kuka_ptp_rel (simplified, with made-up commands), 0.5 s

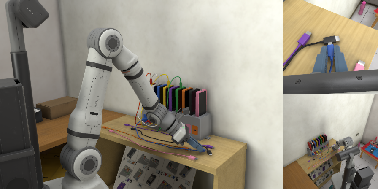R joints -10 13 136 -103 34 138, 540 -40 26, 62 -45 -64, -58 -82 2, 12. Torso joints 316. Camera -184 -921 532, 45 86 -24, 88 -47 -4

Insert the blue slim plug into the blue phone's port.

PTP_REL {A1 -3.27, A2 -6.12, A3 0.31, A4 18.86, A5 0.79, A6 -34.64}
GRIP(0.0)
